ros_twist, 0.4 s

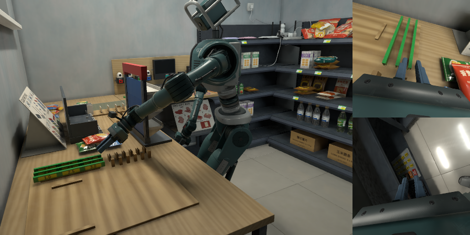R 260 -303 557, 52 -15 -84, -85 -15 -50, 17. L 560 369 861, 73 37 -58, 45 -89 -1, 22. Base. Camera 227 1342 1274, 1 -96 -28, -100 0 -4

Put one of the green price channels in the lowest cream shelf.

right_twist: {linear: {x: 0.000, y: 0.000, z: 0.000}, angular: {x: 0.00, y: 0.00, z: 0.00}}
right_gripper: {position: 0.017}
left_twist: {linear: {x: 0.006, y: 0.000, z: -0.049}, angular: {x: -0.01, y: -0.02, z: 0.00}}
left_gripper: {position: 0.022}
cmd_vel: {linear: {x: 0.000, y: 0.000}, angular: {z: 0.000}}
